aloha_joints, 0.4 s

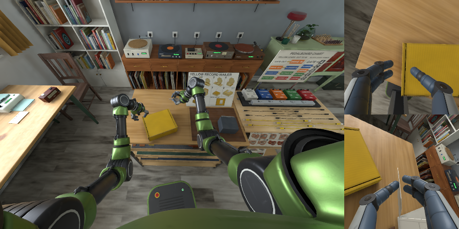R joints 4 31 81 33 -113 -1, 719 -135 188, 60 49 -63, 79 -20 58, 6, tips 0 -13 145, 12 10 147, -12 10 146. L joints -4 21 98 37 -99 112, 611 129 151, 14 4 -99, 15 -99 -2, 36, tips 0 27 146, 12 -26 147, -12 -25 147. Torso joints 697. Base. Head -10 54. Camera 108 -13 833, 58 -10 -81, -17 -99 0
[-0.063, 0.362, 1.715, 0.642, -1.731, 1.947, 0.28, 0.000, 0.027, 0.146, 0.012, -0.026, 0.147, -0.012, -0.025, 0.147, 0.069, 0.548, 1.410, 0.584, -1.981, -0.011, 0.05, 0.000, -0.013, 0.145, 0.012, 0.010, 0.147, -0.012, 0.010, 0.146, 0.697, 0.000, 0.000, 0.000, -0.173, 0.941]

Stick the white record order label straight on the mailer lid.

[-0.063, 0.362, 1.715, 0.642, -1.731, 1.947, 0.29, 0.000, 0.028, 0.145, 0.012, -0.026, 0.147, -0.012, -0.026, 0.147, 0.011, 0.471, 1.420, 0.770, -1.983, -0.505, 0.03, 0.000, -0.011, 0.146, 0.012, 0.010, 0.147, -0.012, 0.010, 0.146, 0.697, 0.000, 0.000, 0.000, -0.172, 0.942]
